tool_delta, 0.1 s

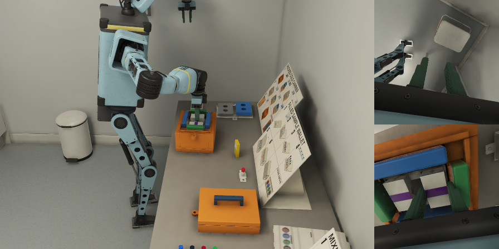R 34 914 1606, 0 100 0, 12 0 99, 38. L -13 680 2455, 1 100 0, 99 -1 13, 32. Base. Camera 1036, -1 51 86, 100 2 0

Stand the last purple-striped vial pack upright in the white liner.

R500500507500500500497 L500500500 B500500500
